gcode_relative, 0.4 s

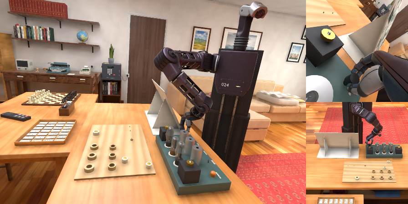R 281 -177 881, 0 1 -100, -63 -78 -1, 20, tips 14 21 105, 20 54 106, 5 54 105, -8 34 55, -18 33 50. Base. Camera 1074 27 1259, -85 -44 -28, -48 88 8

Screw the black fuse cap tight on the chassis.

G91 G1 X0.0 Y0.7 Z-0.5 A0.1 B0.1 C-23.2 S2.5
M100 (thumb) 1.3 18.5 -5.6
M100 (index) -0.9 -7.6 -2.1
M100 (middle) -0.1 -2.2 -1.9
M100 (ring) 0.1 0.0 -3.4
M100 (little) 0.4 0.0 -1.5
